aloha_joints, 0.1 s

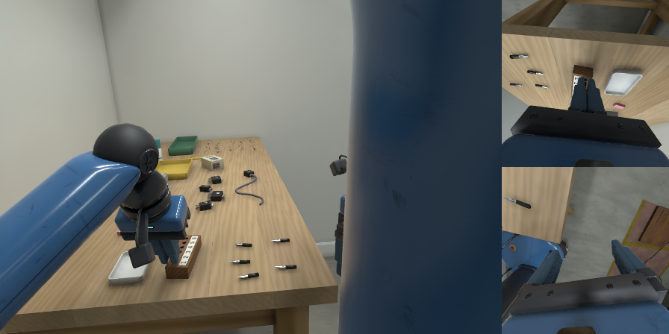R joints 16 9 109 0 -112 133, 479 -331 42, 11 -3 -99, 51 -85 8, 94. L joints -33 8 109 -12 -94 27, 501 0 52, 43 -2 -90, 5 100 0, 6. Torso joints 635. Camera 29 -151 343, 96 1 -29, 0 -100 -5
[-0.575, 0.135, 1.898, -0.218, -1.637, 0.463, 0.07, 0.286, 0.156, 1.905, 0.006, -1.950, 2.315, 1.00, 0.635]

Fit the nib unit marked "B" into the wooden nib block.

[-0.575, 0.133, 1.892, -0.218, -1.629, 0.464, 0.07, 0.285, 0.156, 1.905, 0.006, -1.950, 2.315, 1.00, 0.635]
